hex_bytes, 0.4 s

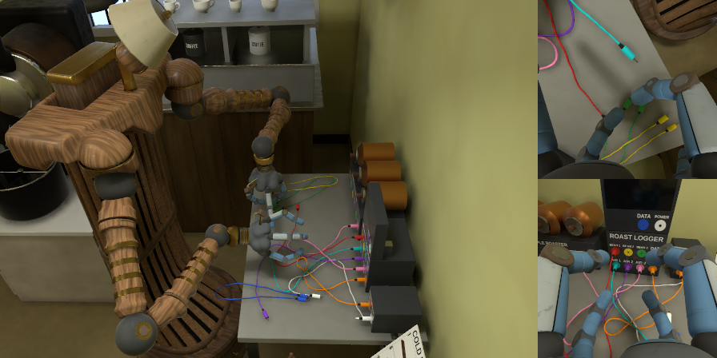R 54 1130 1041, 98 17 11, -4 69 -72, 76, tips 0 -48 179, 48 0 179, 0 48 179, -48 0 179. L -61 1223 1318, 1 100 0, -99 1 -13, 22, tips 0 21 163, 146 0 157, 0 -21 163, -146 0 157. Base. Camera 1328, -3 64 77, 100 5 0

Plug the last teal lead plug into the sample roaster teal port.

7CF7E27C780D7F87F79BF8008008008008008008008008008008008007AF8D3971800800800E2C800800800800800800800800800800800800800800800
